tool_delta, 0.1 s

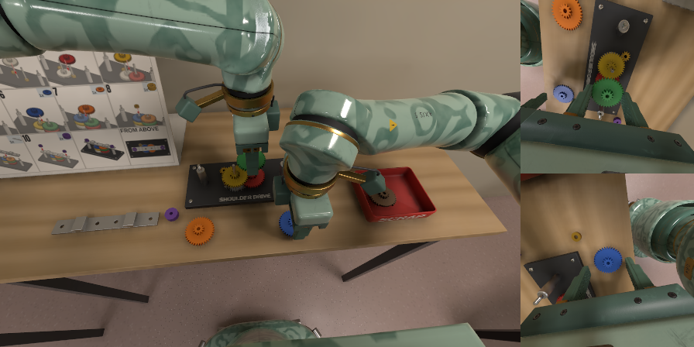R 65 365 161, 0 100 0, 9 0 -100, 63. L -17 312 258, 0 100 1, -10 -1 100, 52. Base. Camera 404, 0 82 57, 100 0 0

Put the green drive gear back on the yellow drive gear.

R499500501 L500501502500500500491 B500500500
